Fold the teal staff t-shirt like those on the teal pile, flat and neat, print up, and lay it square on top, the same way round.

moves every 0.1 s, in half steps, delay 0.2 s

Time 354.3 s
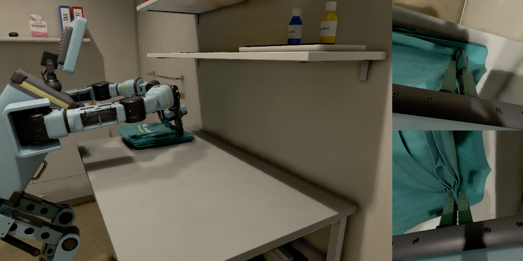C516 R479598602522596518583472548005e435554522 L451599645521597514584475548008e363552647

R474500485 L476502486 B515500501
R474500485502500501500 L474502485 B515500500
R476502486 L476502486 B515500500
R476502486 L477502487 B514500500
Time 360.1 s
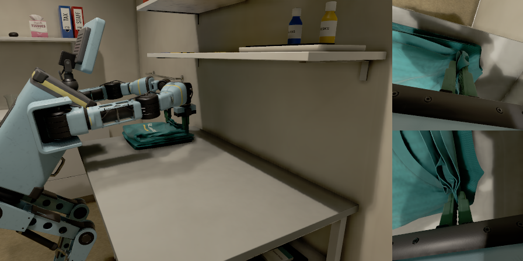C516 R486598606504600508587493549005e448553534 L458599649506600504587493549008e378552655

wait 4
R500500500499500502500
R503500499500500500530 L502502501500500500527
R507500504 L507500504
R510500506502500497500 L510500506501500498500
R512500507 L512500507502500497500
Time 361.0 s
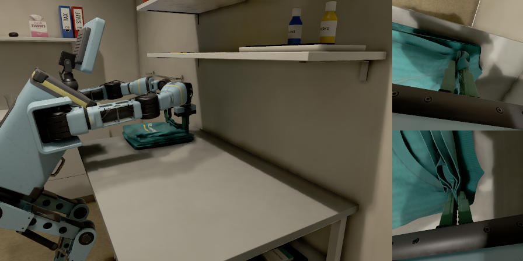C516 R486598606504600507587493549010e448553534 L458599649506600504587493549017e378552654

R515500506502500497500 L514500508503500495500
R514500508502500497500 L512498507503500495500
R509500505502500497500 L509498505
hold
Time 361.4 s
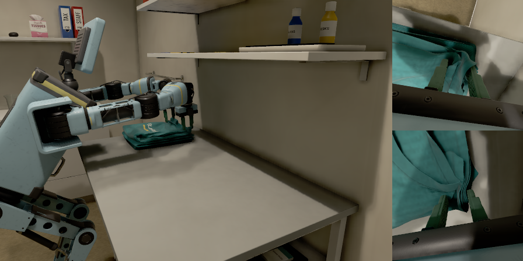C516 R489597607506599509587491549035e447553536 L460599650508600505587490549035e379552653

R502500501 L503500499
hold
hold
hold
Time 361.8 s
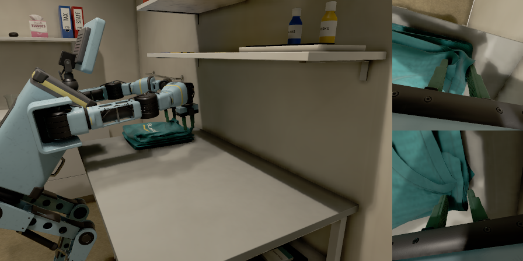C516 R490597608507599510586489549035e447553537 L462599651509599506587489549035e380552652

hold
R499498497
hold
hold
hold
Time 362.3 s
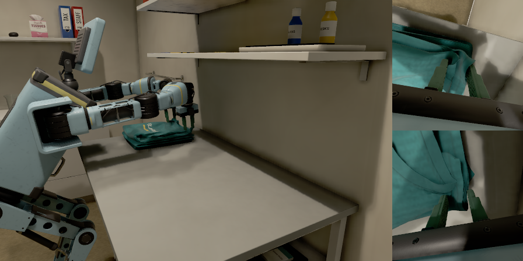C516 R490597607507599510586489549035e447553537 L462599651509599506587489549035e380552652

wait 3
R502500501501500498500 L503500502501500498500
R505500503 L505500503502500497500
R509500505504500498500 L509500505502500497500
R509500508506500494500 L512500507503500495500
R510500506504500493500 L513500505503500495500
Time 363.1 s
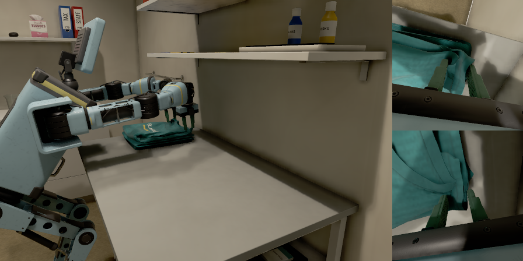C516 R491597608508599510586488549035e447552537 L462599651511599506587488549035e380552652

R510500506504500493500 L512498507503500495500
R512500507504500493500 L512498507504500493500
R512500507504500493500 L512500507504500493500
R512498507503500495500 L512500507505498496500
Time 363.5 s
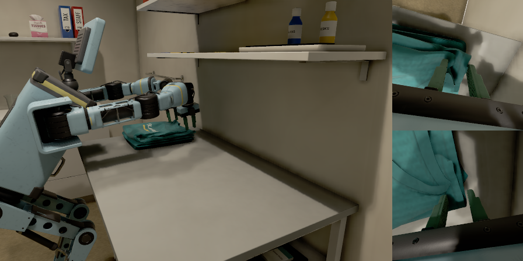C516 R493597609513598513586482549035e447553536 L465599652514599509586483548035e381552651

R510498506503500495500 L512500507505498496500
R509500505503500495500 L511498504503500495500
R507500504502500497500 L508498502
R503500502 L503500502501500498500
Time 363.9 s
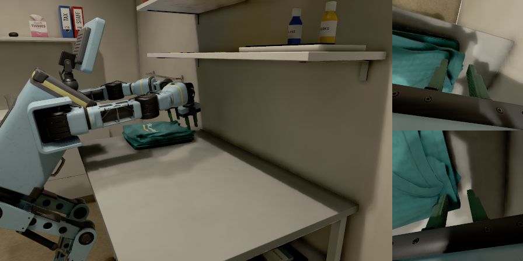C516 R495597611517597516585477548035e447553536 L467598654518598512585478548035e381552651

hold
hold
hold
hold
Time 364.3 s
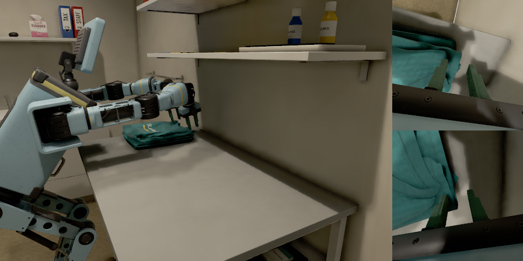C516 R496597611518597517584476548035e447553536 L469598654520597513584476548035e381552651

R500488500501500498531 L498488499500500500531
R499476497 L498476499501500498500
R494466494502500497500 L495466497502500497500e491478508
R490462490503500495500e512476470 L490464494503500495500e484472516
R480468482506500494500e520474449 L480466486504500493500e476476530
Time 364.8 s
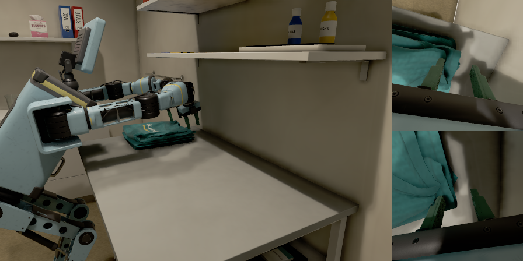C516 R496594611519597517584475548055e448552535 L468596654520597513584476548055e381551651

R468476472506500494500 L468474479505500491500
R455484462504500493500 L456482472505500491500
R450484458504500493500 L447484467505500491500
R450484458503500495500 L446484465504500493500
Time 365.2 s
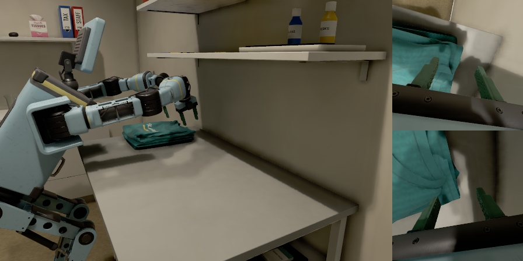C516 R492588607524595521583469547066e452547525 L464589651526595516583470547066e375546657

R452484459502498497500 L450484467502500497500
R453482461502498497500 L453482469
R455482462 L454482467500500500500e479482513
R456480461e501484459 L453482466e480480511
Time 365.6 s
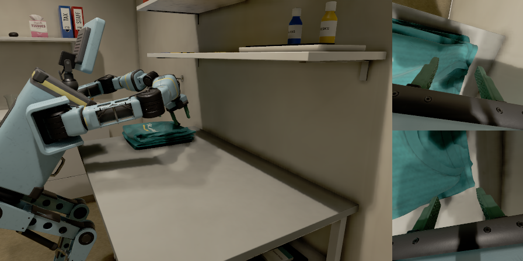C516 R481584598529593523581464546066e456546510 L453585644531593519581464546066e367544665

R456480461502500501500e500482461 L453482469e480484511
R460482465 L458482469
R465484468500500500500 L465482473
R473490475 L472488480
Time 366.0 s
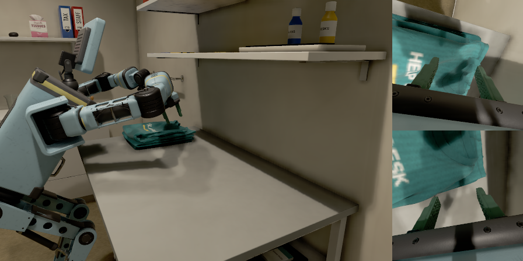C516 R471580589530592524580462546066e456543500 L443581637531593520581463546066e362540668

R481492485 L480492486
R491494492 L491496492
hold
hold
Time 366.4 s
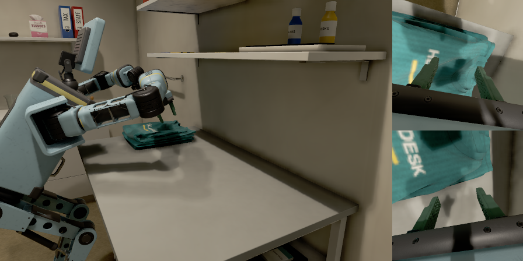C516 R465577584530592525580462545066e456541495 L436578632531593519581463546066e360539669

hold
hold
R498500499500502500500 L497500501502504501500
R496498500501506503500 L494498499501506503500
R491496499502510504500 L492496498501510503500
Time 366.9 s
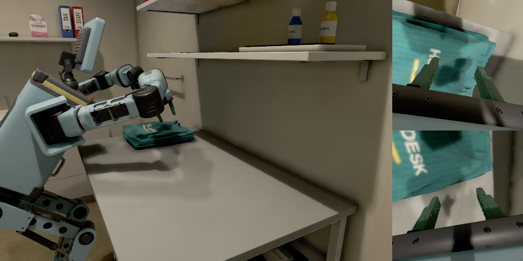C516 R465577584530592524580462546066e456541495 L436578632531593519581464546066e360538669

R488496498501512505500 L490496497501514503500
R486496497500516507500 L486496497501516505500
R484494496500520507500 L484494496500518507500
R481494496502522508500 L482494495501522505500
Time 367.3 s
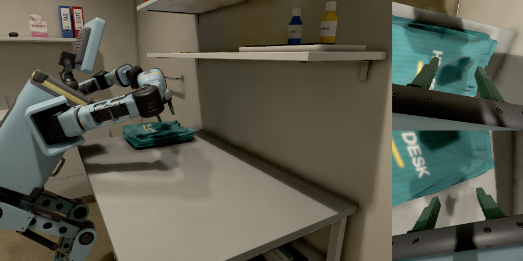C516 R463576583529593524584464540066e456541496 L434577631531594518585465539066e359538670

R477494496501524510500 L481494494503524506500
R477494496500526512500e496486507 L478494494502526508500e488492505
R476492498502526513500 L478494494502528508500
R474492497503526511500 L479496493502528508500
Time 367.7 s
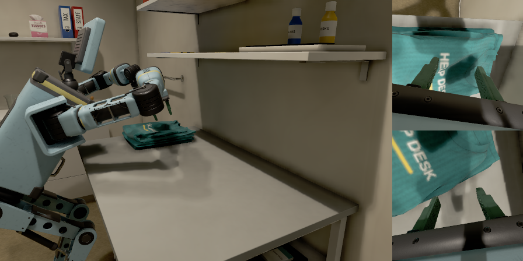C516 R459575582527594520592469524066e455540497 L430576630528595515592469525066e357538671

R475496495503526511500 L481496494502528508500
R477496496502528513500 L481496494504528509500
R476496498502528513500 L479496493504528509500
R475496499503526511500 L482498492502526508500
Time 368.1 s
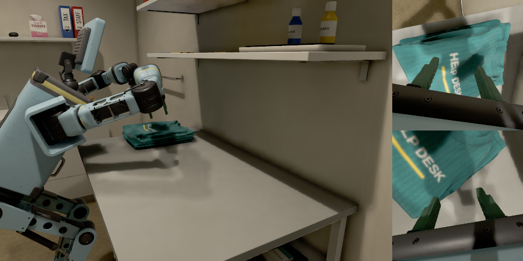C516 R453573581521596516598478502066e455537499 L425575629525596510597475501066e355538672

R475498499503526511500 L482500492501526510500
R476498498502528513500 L483500490502528508500
R478500499501526510500 L483498490502526508500
R487500499501514505500 L490500494501516505500
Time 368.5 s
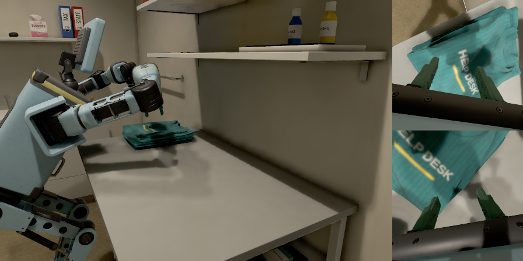C516 R448573581517597515598486484066e454537500 L422574627521598507597481483066e354538673

R496500500501504503500
L500500500
hold
R498500499500502500500 L498500499500502500500
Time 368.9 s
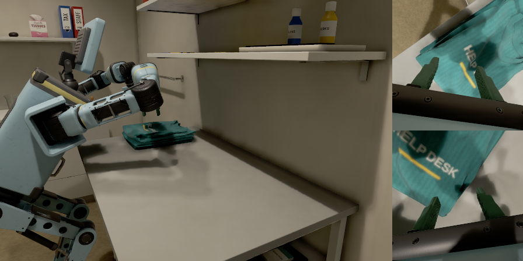C516 R445573581514598514596491472066e454537501 L419574626518598506594485470066e354539673

R491500499498512503500 L493500496501512503500
R482500499499522506500e496486507 L488500493501522505500e498498499
R478500499499528506500 L484502491500526507500e498494499
R476502498497530505500 L484502488500528507500
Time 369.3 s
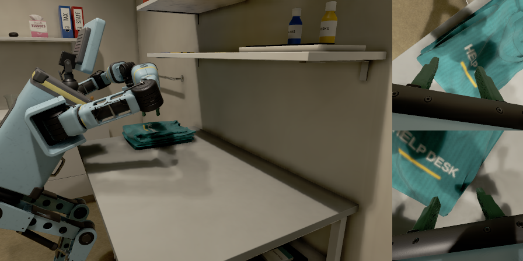C516 R444573581513598513594492468066e454536501 L419574625517598505593485467066e354539673

R475504499496528507500 L485504489500528507500
R477502500498528508500 L484504491500528507500
R478502499498528508500 L484504491500528507500
R478504499496528507500 L485504489500528507500
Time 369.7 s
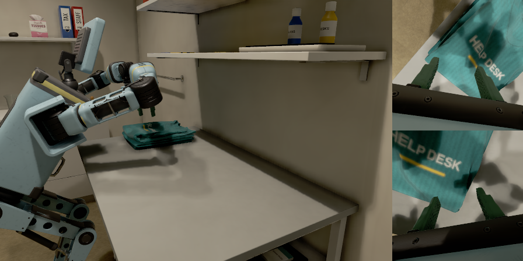C516 R439573581511599509586495449066e453534503 L415574623513599503585490448066e354538673

R477506500496528507500 L485504489500528507500
R477506500497528505500 L485506489500528507500
R477506500497528505500 L487506490500528507500
R478504501497526505500 L489506491500526507500
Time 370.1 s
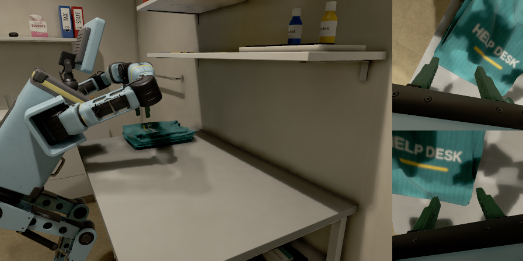C516 R434574581507600505573498431066e453533506 L412575621508600501572495431066e355540673

R480504502499524506500 L489506491501522505500
R483506502499522506500 L491506492501520505500
R486506501497518505500e497494505 L492504493500518504500e498494499
R488504500498514503500 L494504494500514504500e497486498
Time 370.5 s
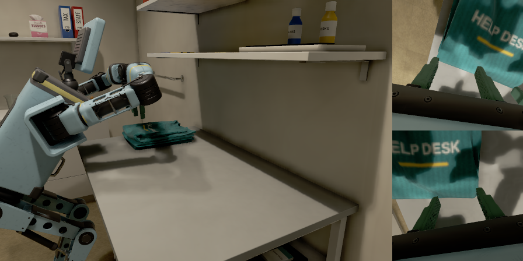C516 R429575581503600502557500418066e452532508 L409577619503600500557498418066e356541672

R490502501499510502500 L495504497501510503500e497486498
R493502500499508502500 L498502496501508503500
hold
R500502500 L500502500500502500500e495494501
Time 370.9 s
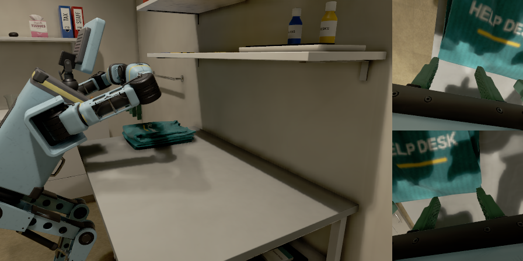C516 R426576581501600500548500412066e451531509 L408578618500600500548500412066e356539672

hold
hold
hold
hold
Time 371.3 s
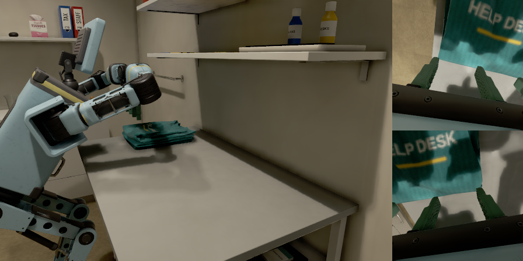C516 R426576581500600500546500411066e451531510 L408578618500600500546500411066e356538672

R498506499 L498506499
R497514498 L497512498
R498522496 L497520498
R496526495 L498528496
